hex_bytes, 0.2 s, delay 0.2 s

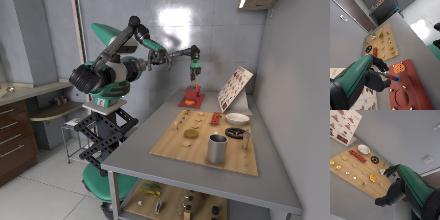R -28 119 900, 5 100 -1, 95 -5 -29, 79, tips 15 0 124, 24 93 126, 7 94 125, -10 40 66, -21 39 60. L 205 255 1363, 0 100 0, 10 0 100, 25, tips 15 -26 124, 24 -67 125, 6 -67 125, -10 -41 63, -21 -39 59. Base. Camera 447, 0 35 94, 100 0 0

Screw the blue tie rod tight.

8008008008008008002CA8008008008008008008008008008008008008008008008098047FF7EC80A305BBE800800800800800800800800800800800800800800800800800800
